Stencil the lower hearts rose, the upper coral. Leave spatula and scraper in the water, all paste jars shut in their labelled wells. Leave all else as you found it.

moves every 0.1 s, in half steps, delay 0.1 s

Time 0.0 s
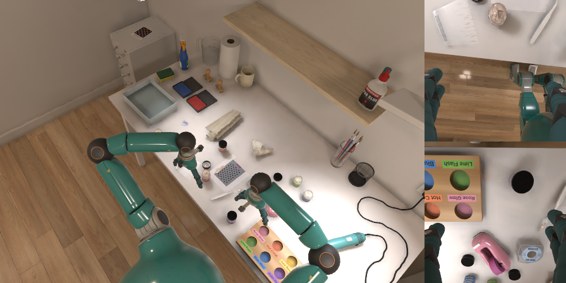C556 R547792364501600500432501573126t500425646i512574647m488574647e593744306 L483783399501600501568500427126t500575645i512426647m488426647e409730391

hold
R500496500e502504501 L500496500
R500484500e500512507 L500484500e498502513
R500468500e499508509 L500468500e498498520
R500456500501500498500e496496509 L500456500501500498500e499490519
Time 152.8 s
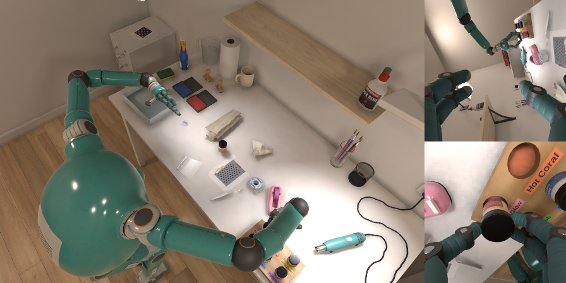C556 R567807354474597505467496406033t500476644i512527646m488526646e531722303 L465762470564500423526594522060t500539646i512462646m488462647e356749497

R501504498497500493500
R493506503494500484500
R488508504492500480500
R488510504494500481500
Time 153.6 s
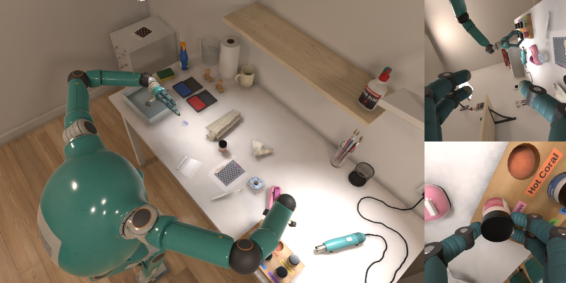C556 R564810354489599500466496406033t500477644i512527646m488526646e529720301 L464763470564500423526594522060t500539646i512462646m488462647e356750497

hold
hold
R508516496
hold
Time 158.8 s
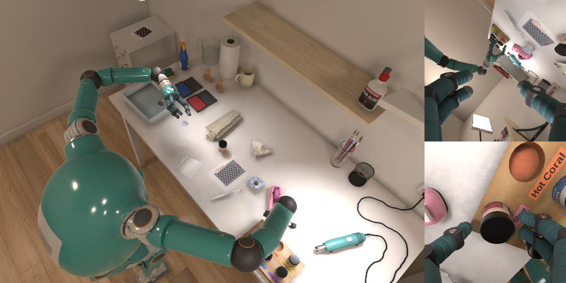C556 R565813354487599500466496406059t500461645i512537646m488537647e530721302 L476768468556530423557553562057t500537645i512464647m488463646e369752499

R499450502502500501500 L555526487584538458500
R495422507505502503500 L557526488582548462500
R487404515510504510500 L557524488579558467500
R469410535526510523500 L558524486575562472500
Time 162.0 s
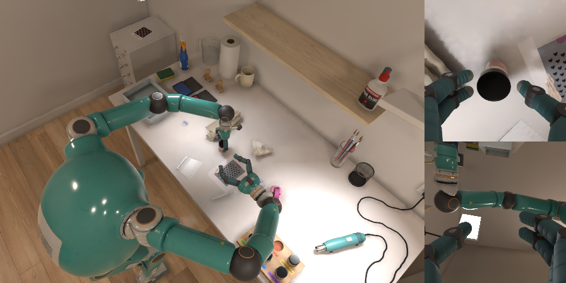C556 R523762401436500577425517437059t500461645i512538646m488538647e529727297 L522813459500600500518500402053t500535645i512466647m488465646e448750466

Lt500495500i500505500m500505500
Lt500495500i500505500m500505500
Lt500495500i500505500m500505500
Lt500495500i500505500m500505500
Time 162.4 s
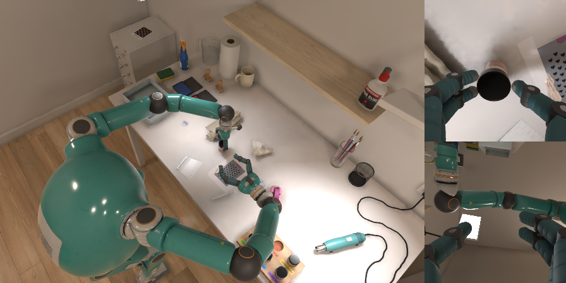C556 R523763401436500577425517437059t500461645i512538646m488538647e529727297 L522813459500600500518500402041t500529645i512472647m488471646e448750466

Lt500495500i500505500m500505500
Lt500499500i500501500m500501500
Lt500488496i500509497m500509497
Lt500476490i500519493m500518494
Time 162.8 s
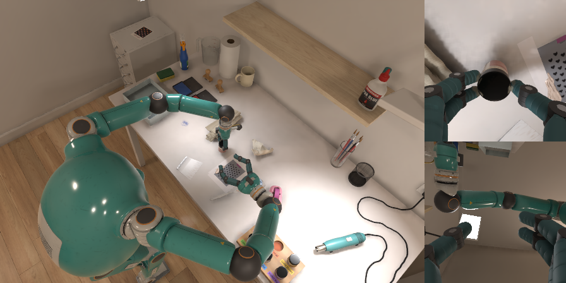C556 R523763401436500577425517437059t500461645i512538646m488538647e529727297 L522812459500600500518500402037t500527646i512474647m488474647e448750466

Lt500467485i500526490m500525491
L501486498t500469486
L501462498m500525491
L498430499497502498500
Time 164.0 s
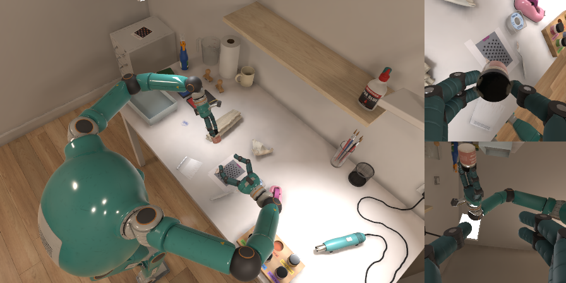C556 R523763401436500577425517437059t500461645i512538646m488538647e529727297 L507777451543576451493449414033t500525644i512475646m488475646e415749493

R464500546507500493500 L432454472438508435500e363590513
R453500558508500491500e512498532 L436454473440506435500e388610486
R446502565507500490500 L445464477449504443500
R444498568508500488500 L461472486462502457500
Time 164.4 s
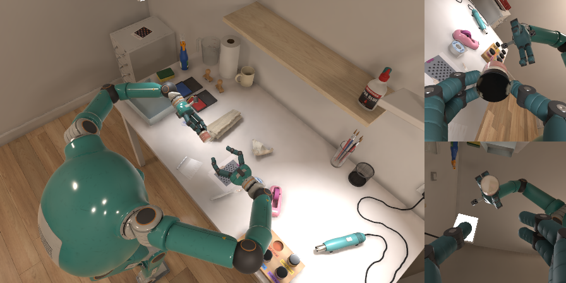C556 R516763410436500577426524437059t500461645i512538646m488538647e532727302 L494767445562529427462430440033t500525644i512475646m488475646e386770497

R450500563510500490500 L477484491475502473500
R458500551507500493500
R471502536503502495500 L498500499495500497500
R487500515
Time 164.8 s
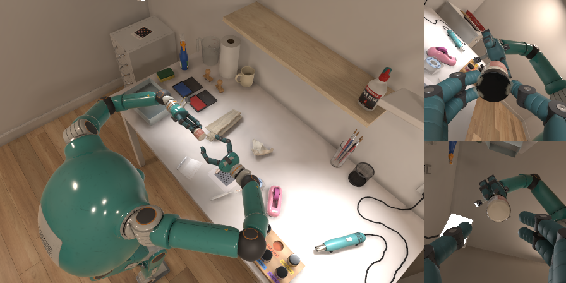C556 R505762423435500576428533439059t500461645i512538646m488538647e535729311 L488763443564501423446430454033t500525644i512475646m488475646e379785490

R496500502501500498500
hold
hold
R485502519e504498519 L500500500
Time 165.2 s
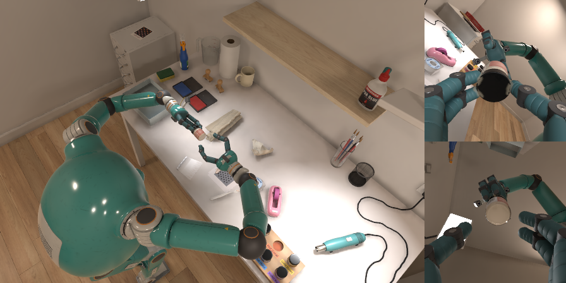C556 R503763425436500576428534439059t500461645i512538646m488538647e535730313 L488763443564500424446429455033t500525644i512475646m488475646e379786490

R468506539
R461506546
R466508539
R479504524
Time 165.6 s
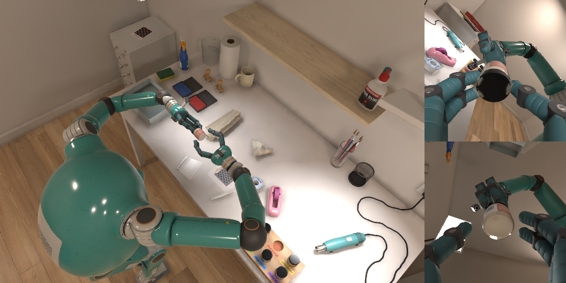C556 R497764432435500576428534439059t500461645i512538646m488538647e536731319 L488763443564500424446429455033t500525644i512475646m488475646e379785490

hold
hold
hold
hold
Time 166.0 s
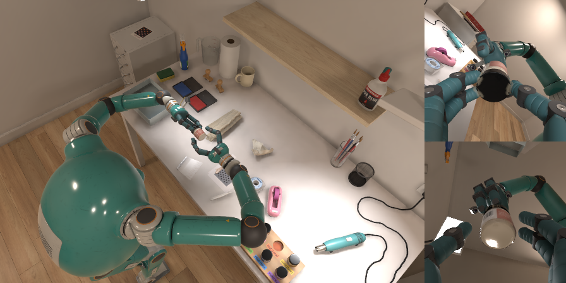C556 R495764435436500576428534439059t500461645i512538646m488538647e537732322 L488763443564500424446429455033t500525644i512475646m488475646e379785490

Rt500504500i500496500m500496500
Rt500505500i500495500m500495500
Rt500505500i500495500m500495500
Rt500505500i500495500m500495500
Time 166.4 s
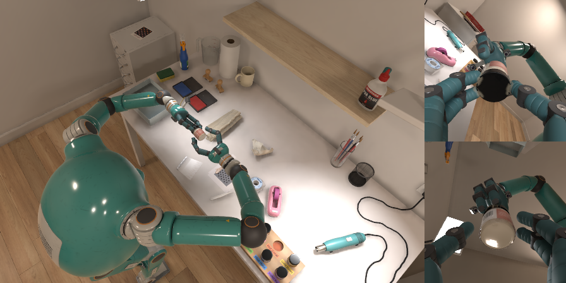C556 R495764435436500576428534439052t500465645i512534647m488534647e537732322 L488763443564500424446429455033t500525644i512475646m488475646e379785490

Rt500505500i500495500m500495500
Rt500505500i500495500m500495500
Rt500505500i500495500m500494500
Rt500505500i500495500m500494500
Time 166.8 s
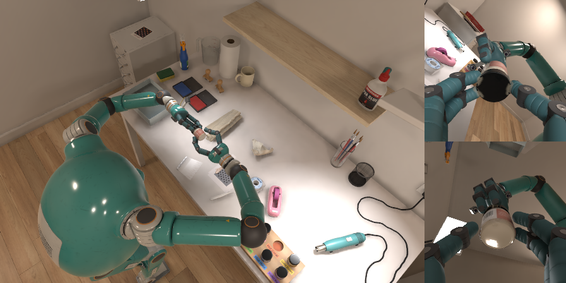C556 R495764435436500576428534439043t500470645i512529647m488529647e537732322 L488763443564500424446429455033t500525644i512475646m488475646e379785490

Rt500505500i500495500m500494500
Rt500505500i500495500m500499500
Rt500499500i500495500
Rt500506498i500496499m500493498
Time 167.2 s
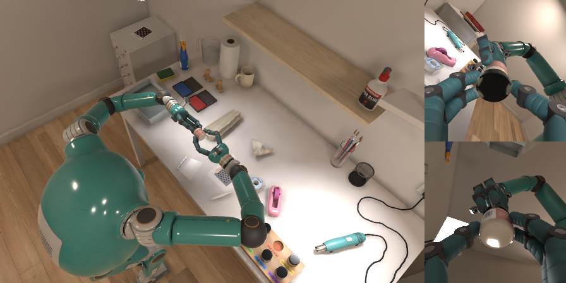C556 R495764435436500576428534439034t500474646i512524647m488526647e537732322 L488763443564500424446429454033t500524644i512475646m488475646e379785490

Rt500518494i500487496m500484495
Rt500525490i500483494m500480493
Rt500523491i500483494
Ri500482494m500480494
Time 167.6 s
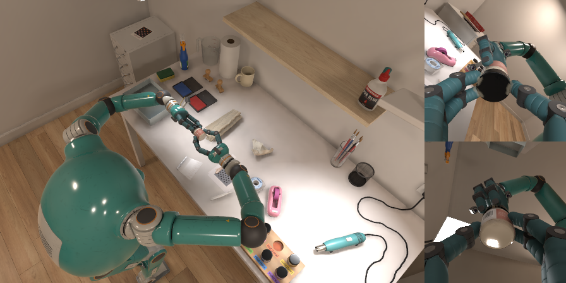C556 R495764435436500576428534439030t500477645i512523646m488525647e537732322 L488763443564500424446429455033t500524644i512475646m488475646e379785490

hold
hold
R500500500508500491500 L500500500493500510500
R500500500515500481500 L500500500485500519500
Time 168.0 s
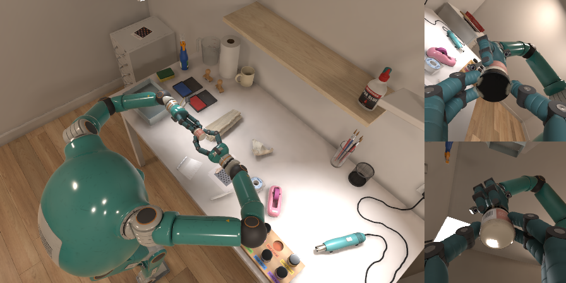C556 R495764435436500576429535440030t500477645i512523646m488524647e537732322 L488763443564500424446429455033t500524644i512475646m488475646e379785490

R500500500519500476500t500524490i500481493m500479493 L500500500480500522500
R500498500519500476500t500527488i500478492m500477492 L500498500480500522500
R502500501513500485500t500530486i500475490m500476491e500500500 L500498500487500515500
Rt500531485i500473489m500475490
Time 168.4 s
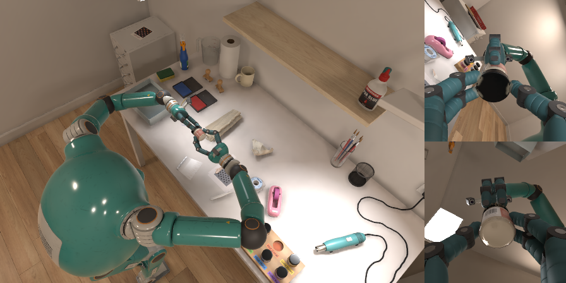C556 R494764435435500576435553445029t500477645i512525647m488521646e537734321 L488763443565500424458416464033t500524644i512475646m488474646e379783491

Ri500472489m500478491
R503504499
R503504499502502497500 L497496498496502502500
R503502499508502488500 L497496498490502510500
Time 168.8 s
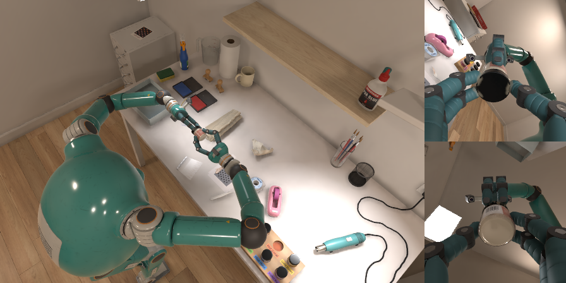C556 R494764435435500576436554445029t500477645i512525647m488521646e537733321 L488763443565500424459416465033t500524644i512475646m488474646e378783491

R504502501514502483500 L498496499484502516500
R504504501511502488500i500471488m500480492 L498496499488502511500
hold
Ri500470488m500482493
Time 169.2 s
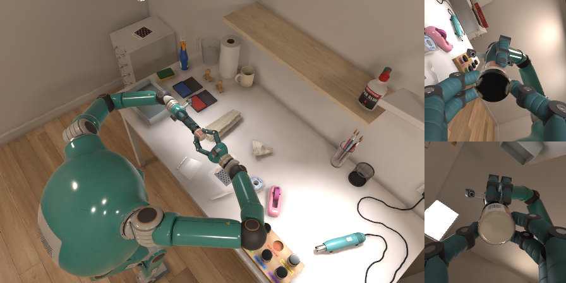C556 R494763434435500576440562449028t500477645i512525647m488519645e537734320 L488763443565501424466411470033t500524644i512475646m488474646e378782492

hold
R504504501503500495500 L498496496495500504500
R504504501509500487500 L498496496488500511500
R504504501514502480500 L497496498483502518500
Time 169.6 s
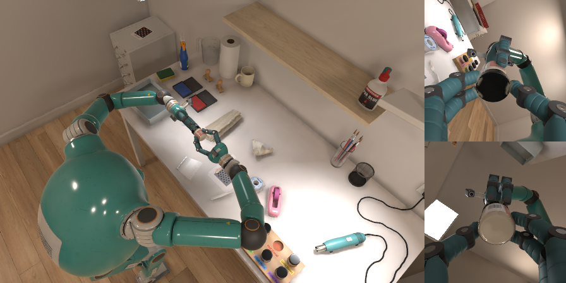C556 R494763434435500576441563450028t500477645i512526647m488518645e537734320 L489763443565501424468410471033t500524644i512475646m488474646e378781492

R506506502510502485500i500469487m500488495 L495494497487502513500
Ri500468487m500492497 L496492495t500471487i500527491m500527490
hold
hold
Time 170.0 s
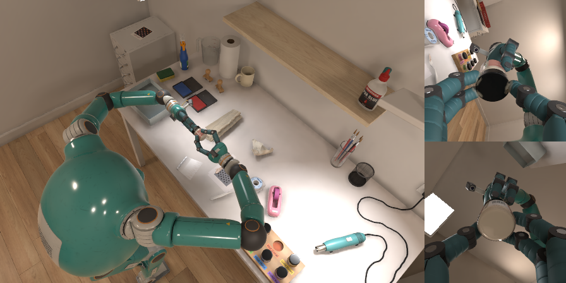C556 R494763434435500576446570453023t500479644i512526647m488512644e537735320 L489763444565501424474406476033t500524644i512474646m488474646e378780493

Rt500515494i500482495m500497499
Rt500499500i500499500m500499500
Rt500499500i500501500m500501500
Rt500498500i500502500m500503500
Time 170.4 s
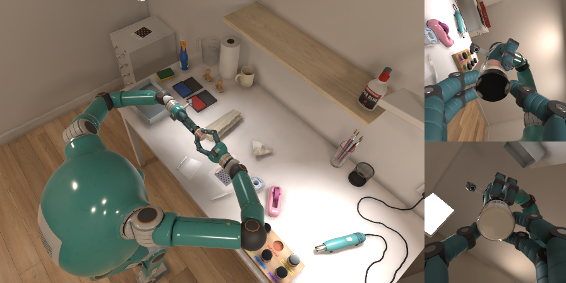C556 R494763434435500576446570454026t500477645i512527647m488512644e537735320 L489763444565501424475406476033t500524645i512474646m488474646e378780493

Rt500498500i500503500m500505500
Rt500493500i500507500m500516502
Rt500483500i500512499m500527502
Rt500484500i500508499m500528501
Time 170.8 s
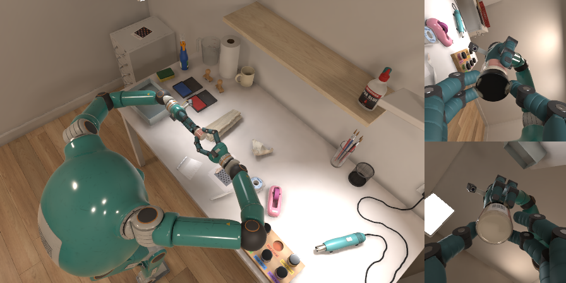C556 R494763434435500576446571454035t500473645i512531647m488518644e537735320 L488763443565501424475406477032t500524644i512474646m488474646e378780493

Rt500491500i500504499
Rt500499500m500504500
Ri500499501m500496501
Rt500501501
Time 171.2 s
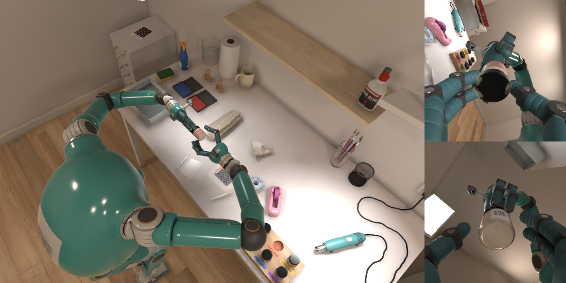C556 R495764435435500576446571454065t500460645i512539646m488544646e537735320 L488762443565500424474406478032t500524644i512474646m488474646e378780492

hold
hold
Rm500499500
R500500500495500507500
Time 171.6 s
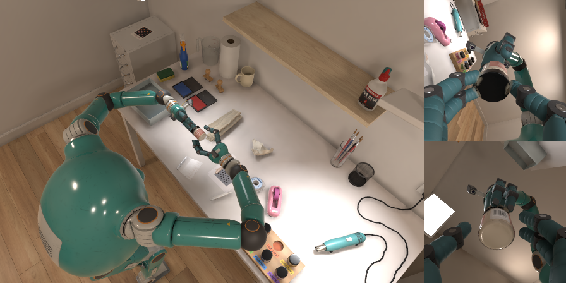C556 R495764435435500576446571454061t500460646i512538647m488539647e537735320 L488762443565500424474406478032t500524644i512474646m488474646e378780492

R500500500487500515500
R499500502476500525500
R499500502467500533500e498474513 L500500500
R501500503467500533500
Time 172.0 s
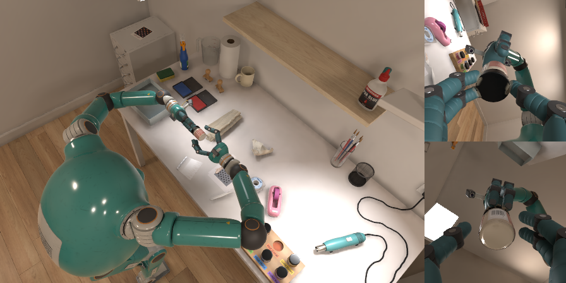C556 R495764435435501576437556446061t500460646i512538647m488538647e537734321 L488762443565500424474406478032t500524644i512474646m488474646e378780492

R502498501474500528500
R500500500483500518500
hold
R500500500
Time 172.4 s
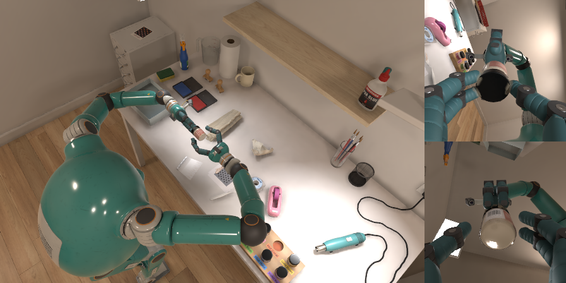C556 R495764435435503576429534438061t500460646i512538647m488538647e536730322 L488762443565500424474406478032t500524644i512474646m488474646e378780492

hold
hold
Rt500505500i500495500m500495500
hold
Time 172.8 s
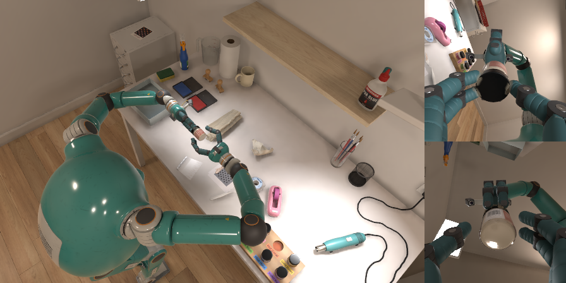C556 R495764435435503576430534438060t500461646i512538647m488538647e536730322 L488762443565500424474406478032t500524644i512474646m488474646e378780492

Rt500505500i500495500m500495500
Rt500505500i500494500m500495500
Rt500506500i500494500m500495500
Rt500506500i500494500m500495500
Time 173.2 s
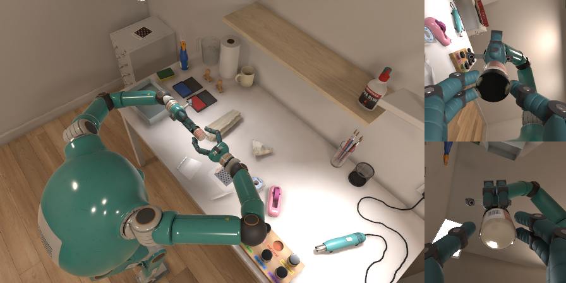C556 R495764435435503576430534438047t500467646i512531647m488532647e536730322 L488762443565500424474406478032t500524644i512474646m488474646e378780492

Rt500506500i500494500m500495500
Rt500506500i500494500m500495500
Rt500506500i500494500m500495500
Rt500506500i500499499m500495500
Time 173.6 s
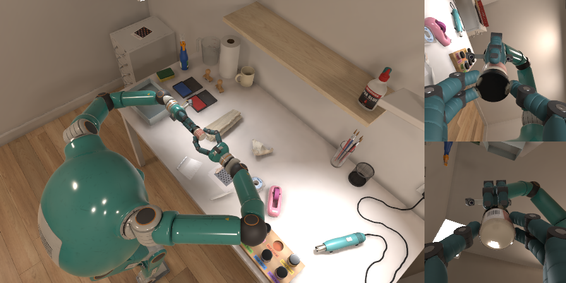C556 R495764435435503576430535438035t500474646i512525647m488527647e536730322 L488762443565500424474406478032t500524645i512474646m488474646e378780492

Rt500507498i500494498m500495499
Rt500519493i500484495m500486496
Rt500529486i500475491m500478492
Rt500523490i500480493m500481494
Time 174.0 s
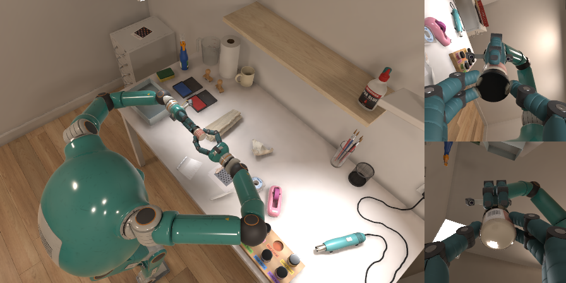C556 R495764435435503576430535438032t500476646i512524647m488526647e536730322 L488762443565500424474406478032t500524645i512474646m488474646e378780492

Rt500523490i500479493m500480493
Rt500526489i500476492m500478493
Rt500529486i500474490m500475491
Rt500531485i500472489m500473490
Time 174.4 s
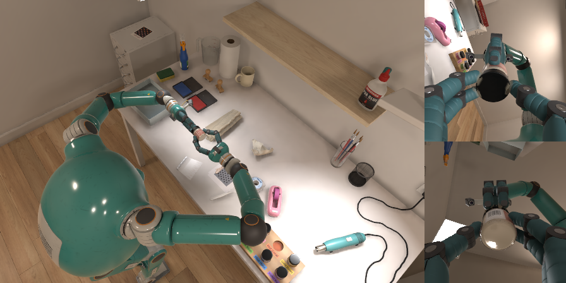C556 R495764435435503576430535438030t500477645i512524647m488525647e536730322 L488762443565500424474406478032t500524645i512474646m488474646e378780492

hold
Lt500485495i500514496m500514496
Lt500501500i500501500m500501500
Lt500501500i500499500m500499500
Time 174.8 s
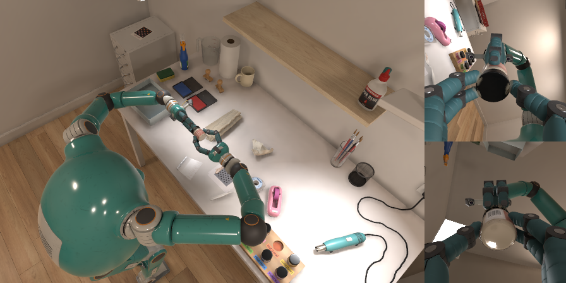C556 R495764435435503576430535438030t500477645i512523647m488525647e536730322 L488762443565500424474406478033t500525645i512474647m488474646e378780492

Lt500502500i500497500m500497500
Rt500529486i500474490m500475491 Lt500502500i500496500m500496500
Rt500523490i500479493m500480493 Lt500508500i500493500m500492500
Rt500522491 Lt500512500i500490500m500489500
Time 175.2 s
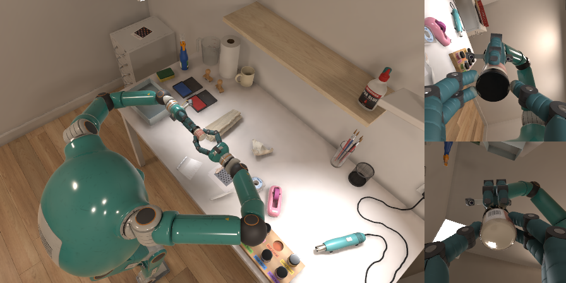C556 R495764435435503576430535438030t500477645i512523647m488525647e536730322 L488762443565500424474406478039t500527645i512471647m488471646e378780492

Li500493500m500493500
Rm500481494
hold
hold
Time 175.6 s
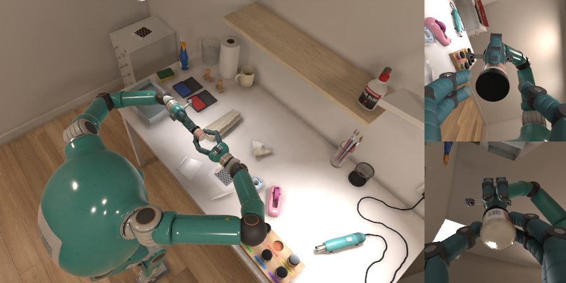C556 R495764435435503576430534438030t500477645i512523647m488525647e536730322 L488762443565500424474406478059t500539645i512463647m488462646e378780492

hold
L500500500508500488500
L500502500519500476500
L500502500525502467500
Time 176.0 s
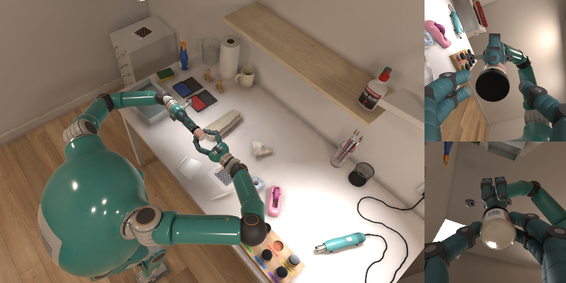C556 R495764435435503576430535438030t500477645i512523647m488525647e536730322 L488762443565500424471407476060t500539645i512463647m488462646e378781492

L500502500529502462500
L500502500525500467500
L500502500518500474500
L500500500510500485500
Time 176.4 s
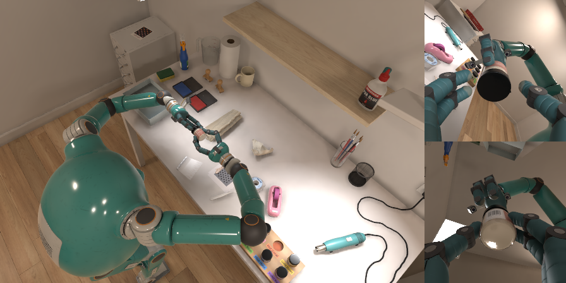C556 R495764435435503576430534438030t500477645i512523647m488525647e536730322 L488763443564498423449424459060t500539645i512463647m488462646e379786489

L500500500
hold
hold
Lt500496501i500504500m500504501
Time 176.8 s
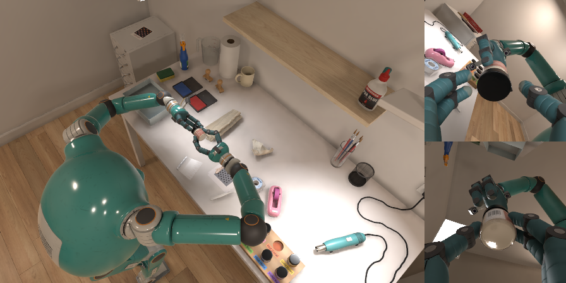C556 R495764435435503576430535438030t500477645i512523647m488525647e536730322 L488763443564498423444430456060t500539645i512463647m488462646e380788488

Lt500495501i500505500m500505501
Li500505500m500505500
Lt500495500i500505500m500505500
Lt500495500i500505500m500506500
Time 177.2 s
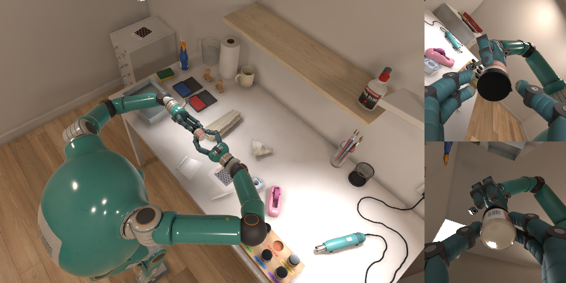C556 R495764435435503576430535438030t500477645i512523647m488525647e536730322 L488763443564498423444430456051t500535646i512466647m488466647e380788488

Lt500495500i500505500m500505500
Lt500495500i500505500m500506500
Lt500494500i500506500m500506500
Lt500494500i500506500m500506500
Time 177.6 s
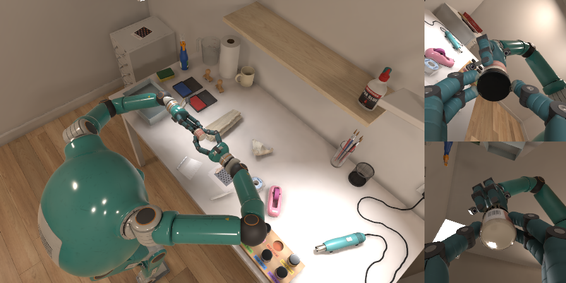C556 R495764435435503576430535438030t500477645i512523647m488525647e536730322 L488763443564498423444430456038t500528646i512473647m488473647e380788488

Lt500494499i500504499m500505499
Lt500482493i500513495m500514495
Lt500471487i500522492m500523492
Lt500468484i500525490m500525490
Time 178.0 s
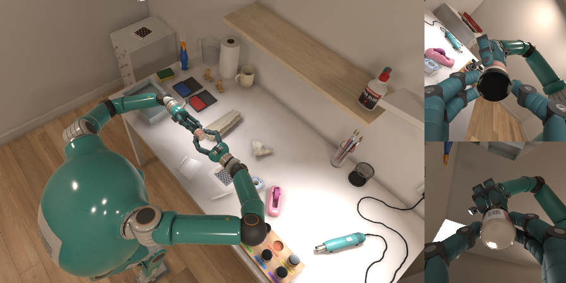C556 R495764435435503576430534438030t500477645i512523647m488525647e536730322 L488763443564498423444430456034t500526645i512475646m488475647e380788488

Lt500468485i500526491m500527490
Li500526490
hold
hold
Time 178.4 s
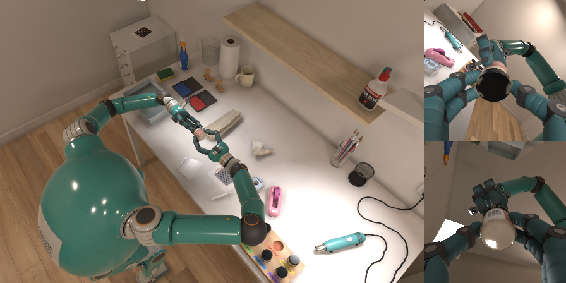C556 R495764435435503576429534438030t500477645i512523647m488525647e536730322 L488763443564498423444430456032t500524645i512475646m488475647e380788488

R500500500507498490500 L500500500490500510500e498488506
R500500500515498481500 L500500500484500520500
R500500500520498478500t500524490m500479492 L499500502481502524500
R501500498519500476500t500527488i500476491m500478491 L500500500483502522500
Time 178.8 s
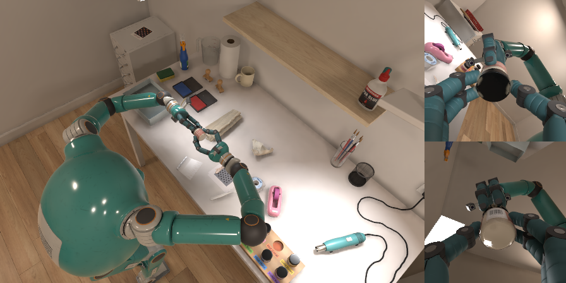C556 R494764435434503575433544440030t500477645i512524647m488523646e536730322 L488763443564498423451422461033t500524645i512475646m488475647e379786490

R503500499513500485500t500530486i500472489m500477491 L500498500487500515500
Rt500531484i500470488m500477490
R502502501502500497500t500531485
hold
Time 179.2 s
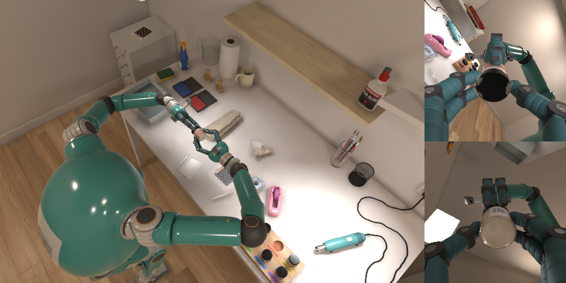C556 R494764435434503575437553443029t500477645i512524647m488523646e537732322 L488763443564498423457416466033t500524645i512475646m488474647e379784490

R501502498503500495500 L498498499495502504500
R501500498511500488500 L498498499489502512500
R503500499516500480500 L500498500483502518500
R503502499513500485500 L500498500485500514500
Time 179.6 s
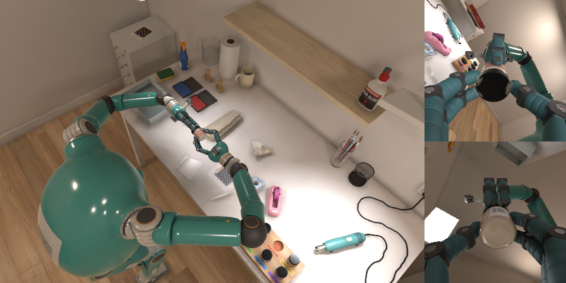C556 R494764435435503576439557445029t500477645i512524647m488522646e537732321 L488763443564498423461414469033t500524645i512475646m488474647e379784491

L498500499492500509500
R500502500503500495500
hold
R503500499503500495500 L499498502496502502500
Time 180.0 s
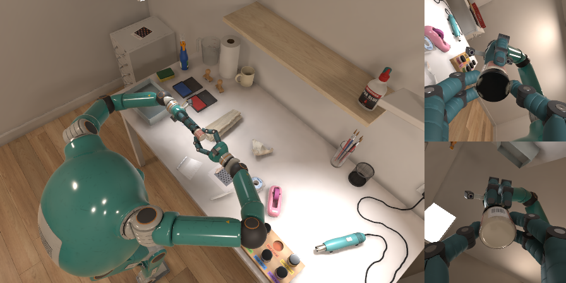C556 R494764435435504576442562447029t500477645i512524647m488523646e537733321 L488763443564498423465411472033t500524645i512475646m488475647e379783491

R503500499510500490500 L500498500490502510500
R503502499514500483500 L500498500486500517500
R503502499511500488500 L497500501489500512500
hold
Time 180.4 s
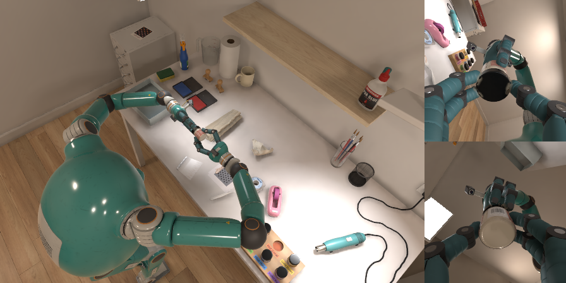C556 R494764435435504576448570451029t500477645i512524647m488523646e537733321 L488763443564499423472407478032t500524645i512475646m488475647e379782492

hold
R503502499514500483500e500500500 L500498500484502516500
R501502498527498468500 L500498500470502533500
R501500498533498462500 L499498502467502538500
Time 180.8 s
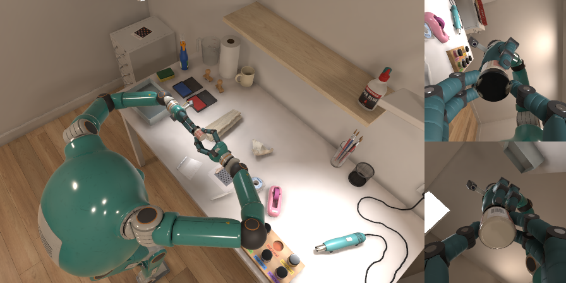C556 R494764435435504576455578457029t500477645i512524647m488522646e537733321 L489763443564498423480403486032t500524645i512475646m488475647e378781492

R500500500531498465500 L499498502471502536500
R502502501520500478500 L500500500481500524500
hold
hold
